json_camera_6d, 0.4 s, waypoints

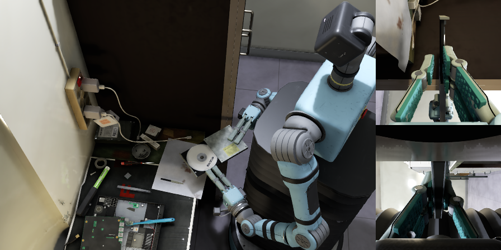R 173 56 1736, -56 70 -45, 2 56 83, 11. L 90 173 1670, -54 -70 47, -2 -55 -83, 13. Camera 2258, -2 -55 -83
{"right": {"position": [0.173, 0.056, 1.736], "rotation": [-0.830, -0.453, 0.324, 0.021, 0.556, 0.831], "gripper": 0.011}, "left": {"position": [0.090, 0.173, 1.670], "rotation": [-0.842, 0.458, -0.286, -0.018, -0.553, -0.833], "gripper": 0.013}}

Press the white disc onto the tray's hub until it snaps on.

{"right": {"position": [0.173, 0.056, 1.736], "rotation": [-0.831, -0.453, 0.321, 0.018, 0.556, 0.831], "gripper": 0.000}, "left": {"position": [0.092, 0.173, 1.663], "rotation": [-0.847, 0.451, -0.281, -0.019, -0.555, -0.832], "gripper": 0.022}}
